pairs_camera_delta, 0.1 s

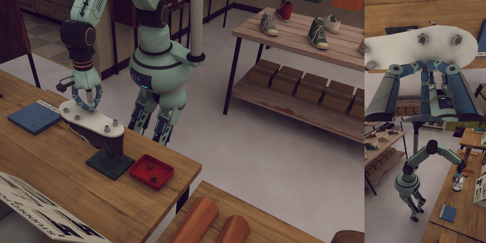R -312 -51 988, -6 79 62, -41 -58 70, 12, tips 0 -14 146, 12 6 145, -13 7 144. Base. Camera 1561, 6 -79 -61

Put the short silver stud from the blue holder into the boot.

position x=+0 y=+0 z=+0 rotation rx=+0.1 ry=-0.3 rz=+0.0 grip=-11 thumb thumb_x=+1 thumb_y=+5 thumb_z=-2 index index_x=-6 index_y=-1 index_z=-3 middle middle_x=+2 middle_y=-2 middle_z=-1 | base forward=+0 left=+0 turn_left=+0.0
